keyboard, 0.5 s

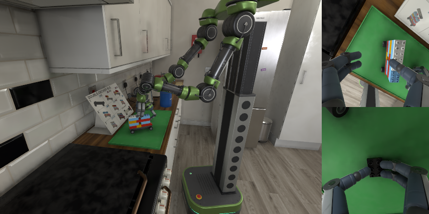R -104 536 1132, 0 100 0, -97 0 23, 18, tips 0 -18 130, 12 18 131, -12 17 131. L -144 386 897, -22 97 -5, -31 -2 95, 59, tips 0 38 137, 12 -37 138, -12 -38 138. Base. Camera 1460, 0 35 94, 100 0 0

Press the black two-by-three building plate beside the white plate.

R> x15 thumb 0 5 -1 index 0 -5 -1 middle 0 -5 -1 L> d37 f13 s74 k5 e3 j15
